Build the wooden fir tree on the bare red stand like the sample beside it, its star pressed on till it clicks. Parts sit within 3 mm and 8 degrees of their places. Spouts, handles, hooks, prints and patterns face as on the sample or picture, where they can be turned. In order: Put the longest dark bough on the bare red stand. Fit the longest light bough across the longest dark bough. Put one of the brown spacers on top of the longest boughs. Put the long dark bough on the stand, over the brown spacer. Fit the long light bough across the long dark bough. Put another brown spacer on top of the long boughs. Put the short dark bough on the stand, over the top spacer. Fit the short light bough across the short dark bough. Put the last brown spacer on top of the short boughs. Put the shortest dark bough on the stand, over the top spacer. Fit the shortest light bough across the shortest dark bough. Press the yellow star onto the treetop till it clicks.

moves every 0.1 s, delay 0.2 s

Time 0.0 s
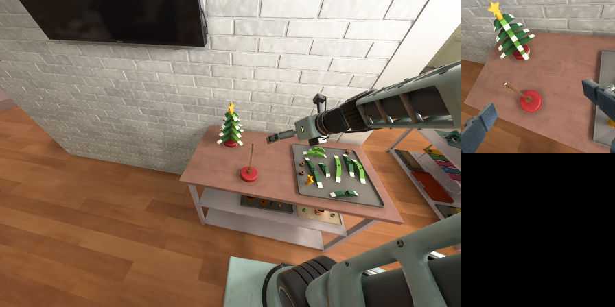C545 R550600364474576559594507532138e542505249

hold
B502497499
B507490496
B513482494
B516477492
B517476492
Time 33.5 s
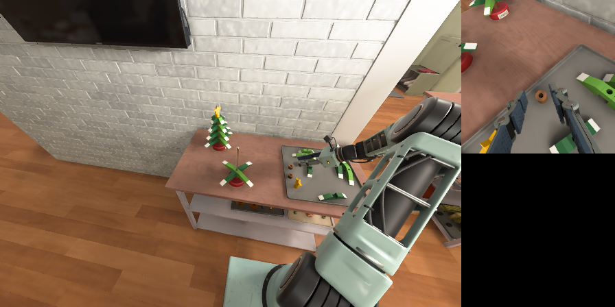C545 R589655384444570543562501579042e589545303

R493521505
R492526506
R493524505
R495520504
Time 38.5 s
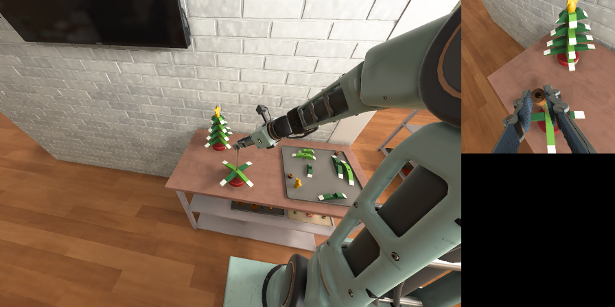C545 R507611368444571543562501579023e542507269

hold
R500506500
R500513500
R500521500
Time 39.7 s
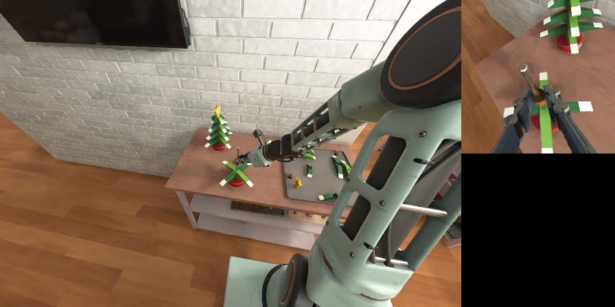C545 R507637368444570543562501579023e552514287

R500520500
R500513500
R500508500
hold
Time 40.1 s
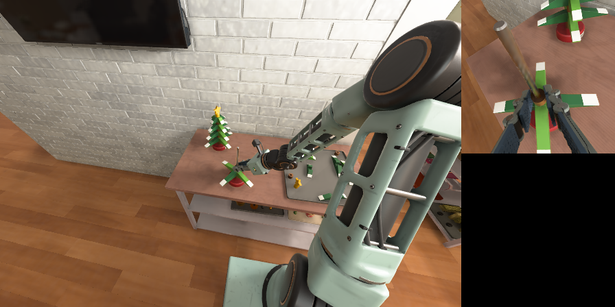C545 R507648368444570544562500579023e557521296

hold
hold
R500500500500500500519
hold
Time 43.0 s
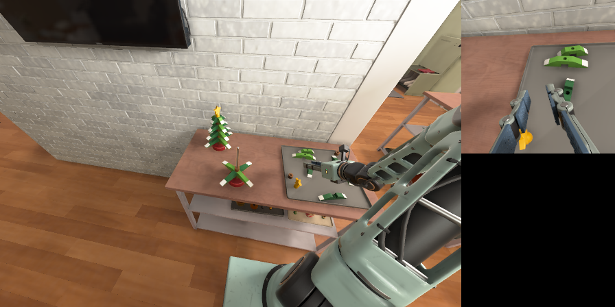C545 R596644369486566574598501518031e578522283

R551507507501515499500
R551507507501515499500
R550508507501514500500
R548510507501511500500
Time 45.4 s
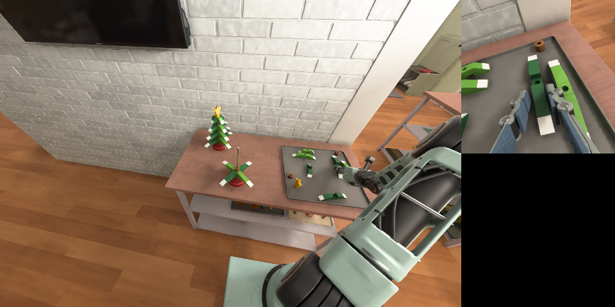C545 R647668381517563576598500478031e599550297

hold
hold
hold
hold
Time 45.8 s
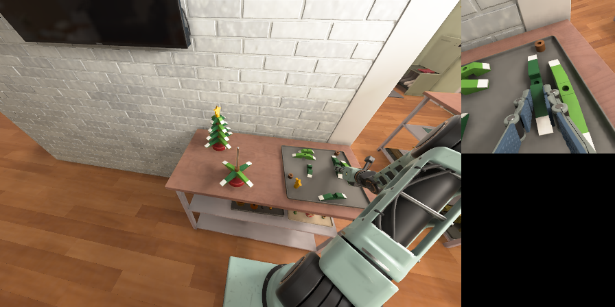C545 R647668381517563576598500478020e599550297

hold
hold
R500489500
R497478499e495484490
R485469498499500500500
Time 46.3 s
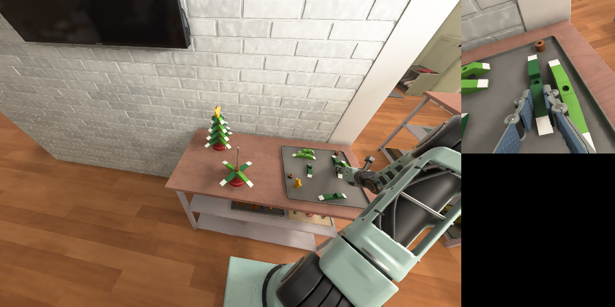C545 R647668381517563576598500478020e599550297

R471468496498501501500
R460469496495503501500
R455472496493505502500
R453474496492505503500
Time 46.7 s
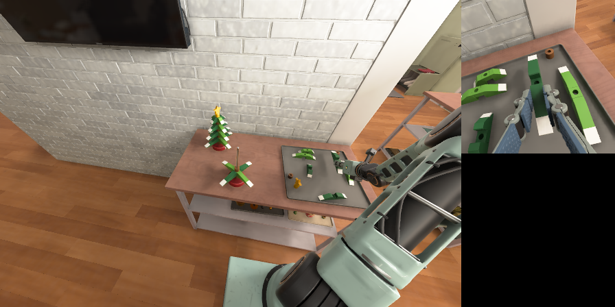C545 R638655380518565574597500477020e592539293

R453476496491506503500
R453477495491506503500
R451478495492506503500
R451478495493506503500
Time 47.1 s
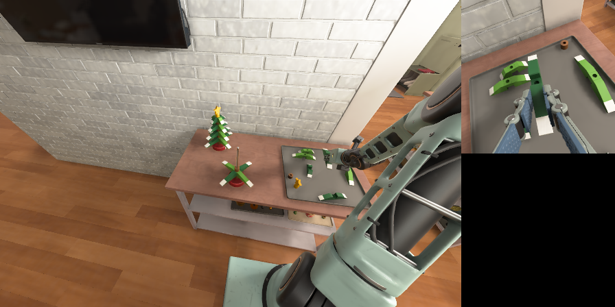C545 R618643378521574564595500468020e575524290

R450479495494507503500
R451480495495507503500
R451481495496506502500
R450481495497506502500
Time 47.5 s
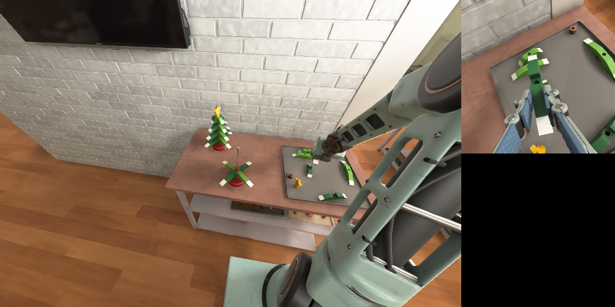C545 R598634376524581554591500459020e559514283

R449481495498506501500
R450482494499507501500
R450482494500507500500
R450483494502506499500
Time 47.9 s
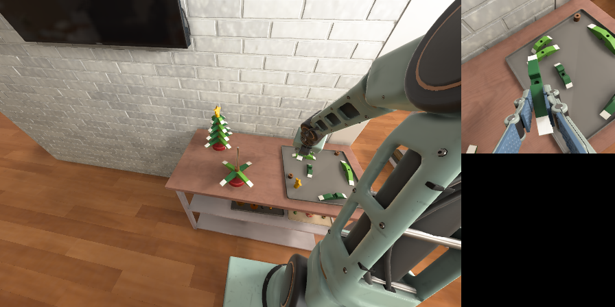C545 R576625373528583548587499451020e546509275

R450484494503506498500
R451485494504506498500
R450485494504506497500
R450486494505507496500
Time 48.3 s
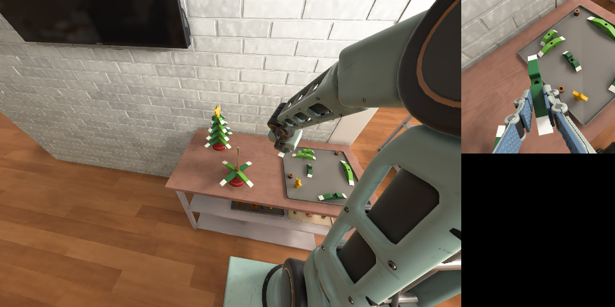C545 R554617370535581548582499442020e538507268

R448486494506507496500
R450487494506506495500
R449488494506506494500
R449489494506506494500
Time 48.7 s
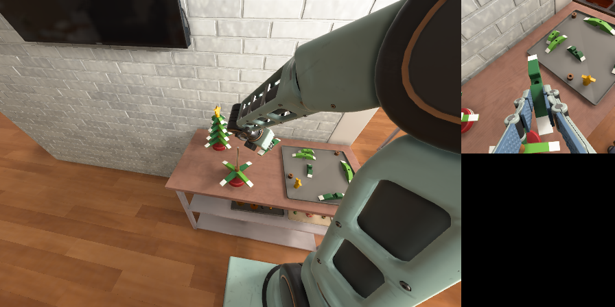C545 R532611367544574550575500434020e533506268

R449491493506506495500
R453494494504504496500
R458496495502502497500
R469500497
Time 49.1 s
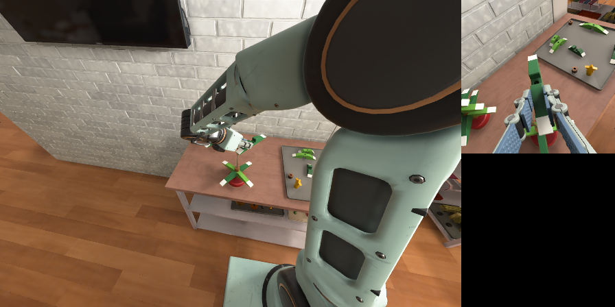C545 R510607364555566552569500428020e525509276

R480502497501500500500
R491502499
hold
hold
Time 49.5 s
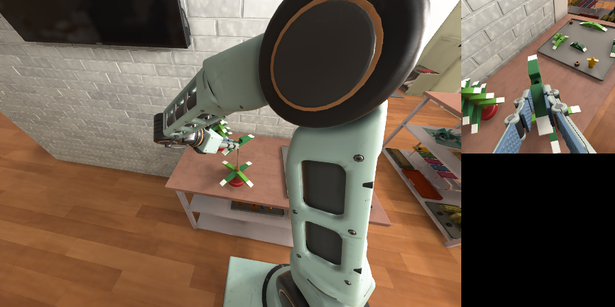C545 R498607362557564553568500427020e519513283

hold
R500504499
R500508500
R500510500
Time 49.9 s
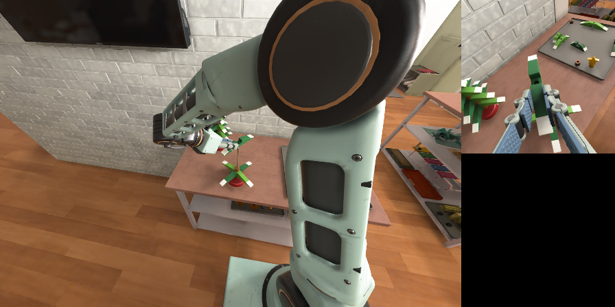C545 R498607363556564553569500427020e519513284

R500509500
R500506500
hold
hold
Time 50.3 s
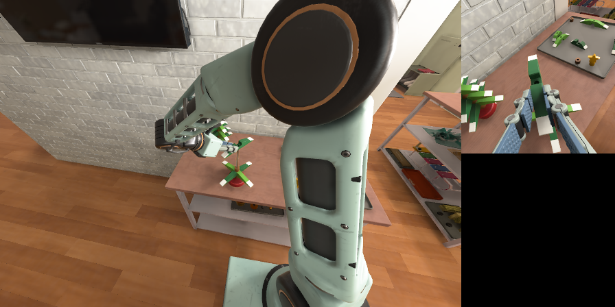C545 R498611363556563553569500427020e518514285

hold
R500506500
R499515500
R499524500
R500530500
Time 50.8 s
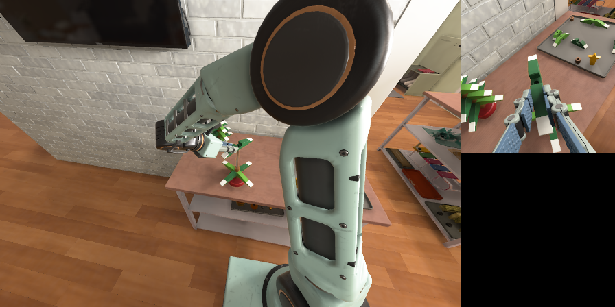C545 R498612363556564553568500427020e517514286

R500534500
R500538500
R500538500
R500536500
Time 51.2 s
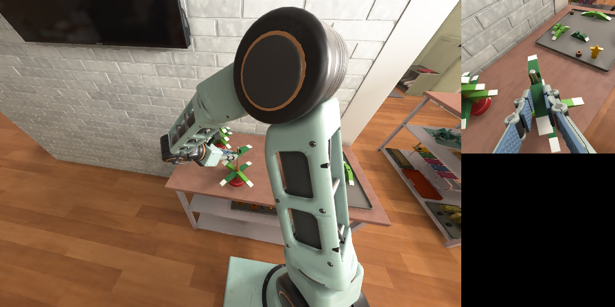C545 R498624363557563553568500427020e513519293

R500529500
R500522500
R500514500
R500508500
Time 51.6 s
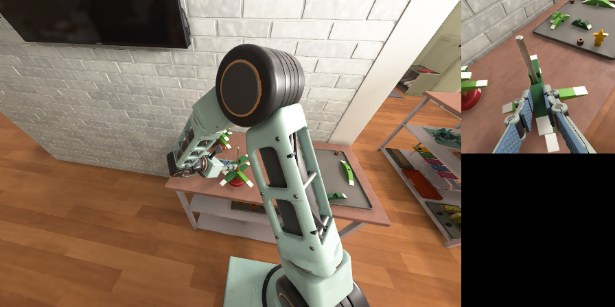C545 R498640362557563553568499427020e508526301

hold
hold
hold
R500500500499500500522
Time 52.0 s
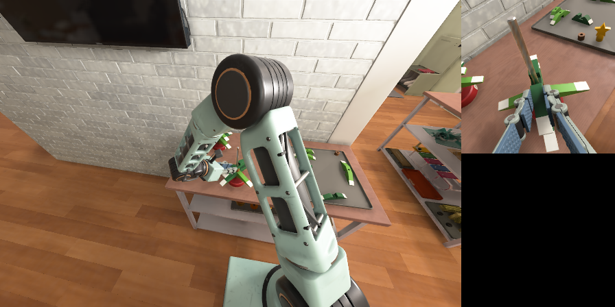C545 R498644362556563553569500427020e506528303

hold
hold
hold
hold
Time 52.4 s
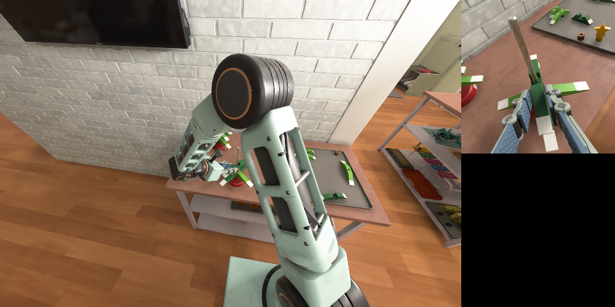C545 R498644362556564552569499427031e506528303

hold
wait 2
R494493495
R488483488
R481472482
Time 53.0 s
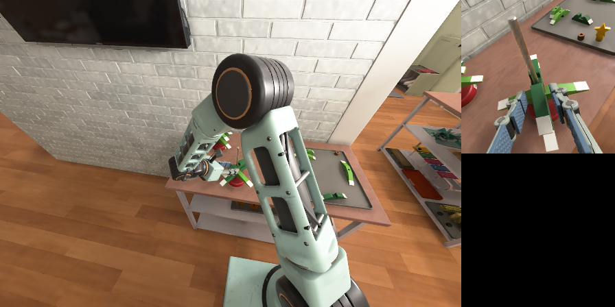C545 R498643362556564552568499427042e506528303

R480464478
R486458478
R498456482
R518462492
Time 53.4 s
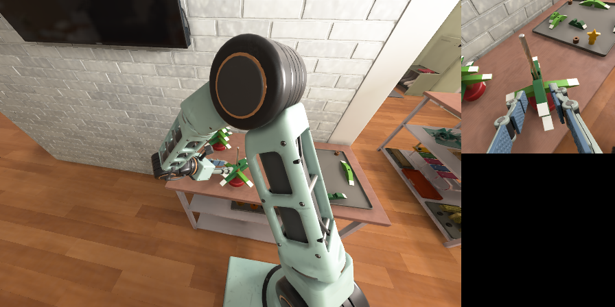C545 R490630354556564553569499427042e507523296

R537473503
R548484510499500498500
R552493512497498498500
R553500514495496497500
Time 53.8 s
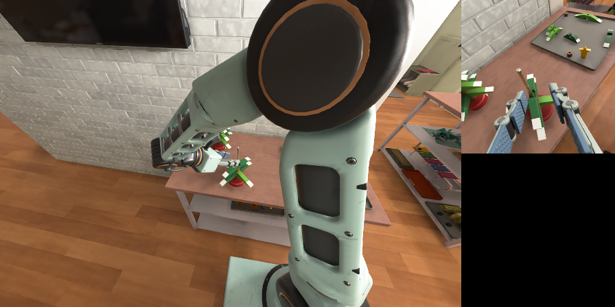C545 R500616352556564553569499428042e516513283

R552503514494495496500
R551505513494494496500
R553507512494494496500
R552508510494494496500
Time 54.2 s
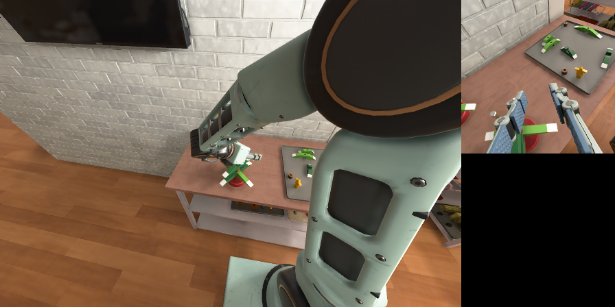C545 R523616358556565551573490432042e525509276

R551510510494494496500
R553511509495494497500
R552512508496494498500
R551512506496493498500
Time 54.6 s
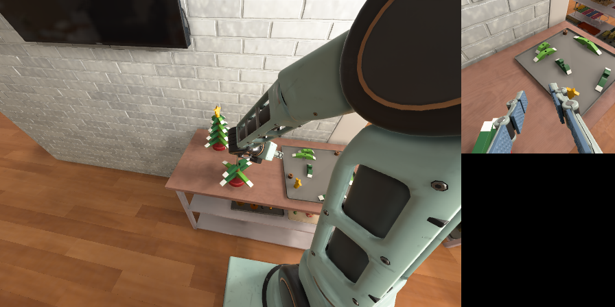C545 R546620363555567550578480441042e531508274

R552513506497493498500
R552513505498494499500
R551514505498494501500
R551514504499494502500
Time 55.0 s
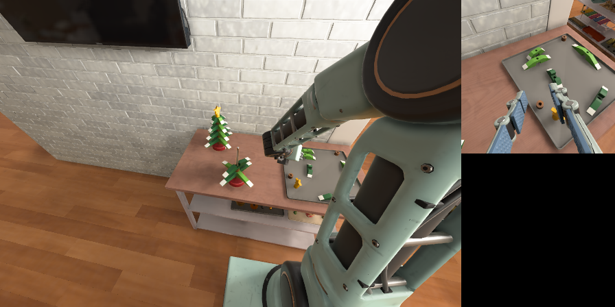C545 R568625366552569551583475450042e536508275

R550514502499495502500
R546513501500495502500e528506508
R544513501500495503500
R544513500500495504500
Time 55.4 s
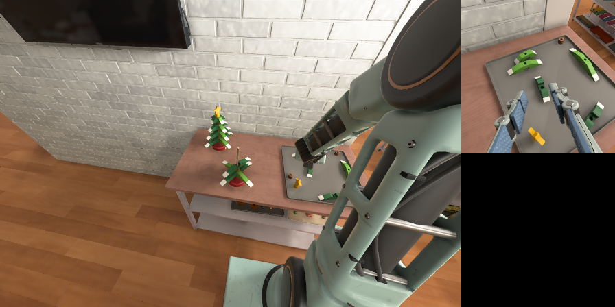C545 R590631367545571554587476458042e544510279

R542513500500495504500
R543514499501495505500
R546515499501494506500
R550516499501494507500
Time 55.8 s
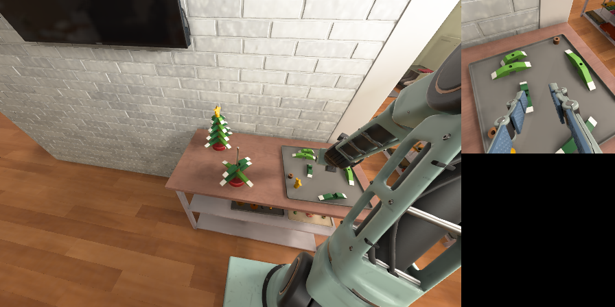C545 R609637367537574556592482464042e560513281

R550516499501494507500
R551516498501494507500
R551517497501494507500
R549518498501495506500
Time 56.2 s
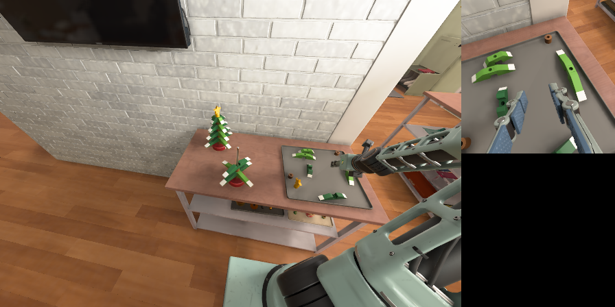C545 R630645367523577559596492472042e586523272

R545518499501497504500
R536517500
R524513502
R513507502500500500500
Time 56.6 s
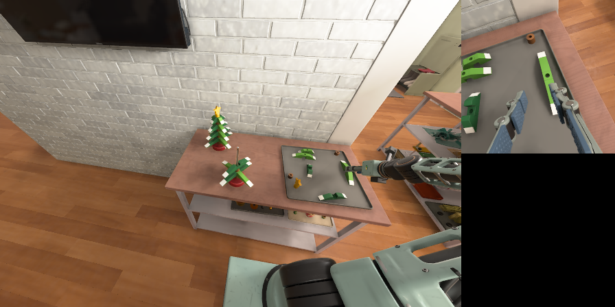C545 R650652366513578561598500478042e607541263

hold
R500500500
hold
R500501501
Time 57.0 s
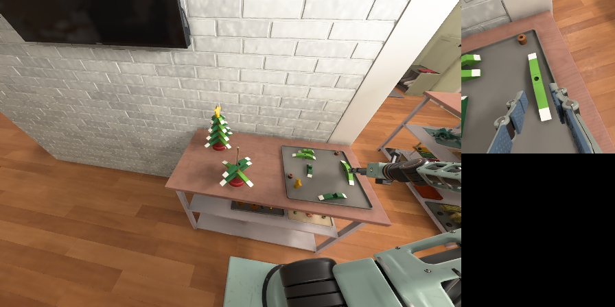C545 R655655367513578561598501479042e611547263

R500510504
R501520507500500500492
R502525509
R502525508
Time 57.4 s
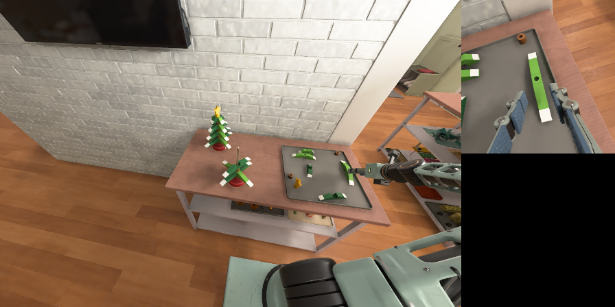C545 R655658368513578561598500479042e612548264

R501520507
R501515505
R501508503
hold
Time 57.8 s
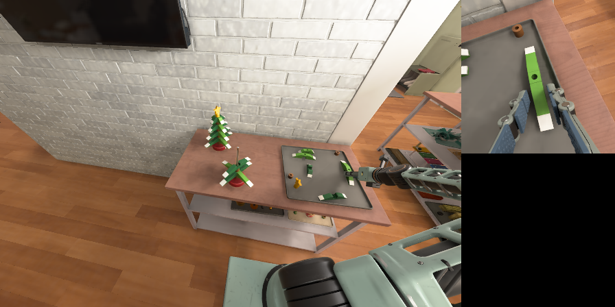C545 R656667371513578561598501479034e615555268

hold
R500499500500500500466
hold
hold
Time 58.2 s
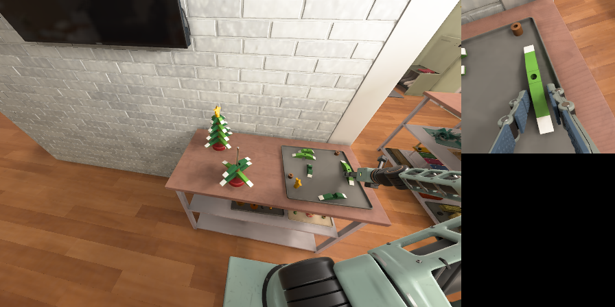C545 R656669372513578561598500479034e616557269

hold
hold
hold
hold
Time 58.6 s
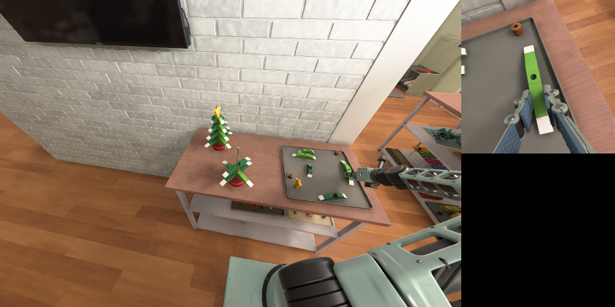C545 R656669372513578561598501479020e616557269

hold
R500490500
R498479499
R486471498500499500500
R472468498500498500500
